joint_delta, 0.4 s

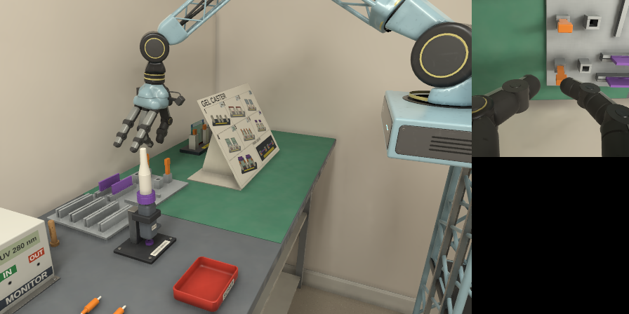R joints 23 55 38 89 -45 48 -49, 825 22 137, 7 -1 -100, 14 99 0, 23, tips 0 -24 176, 30 125 157, 0 22 178, -30 125 157. Torso joints 647. Base. Camera 245 932 468, 30 -89 -34, -94 -33 3

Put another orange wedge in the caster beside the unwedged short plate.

R491464486597488440559501t500500500i500499501m500501501r500500500 B500500500
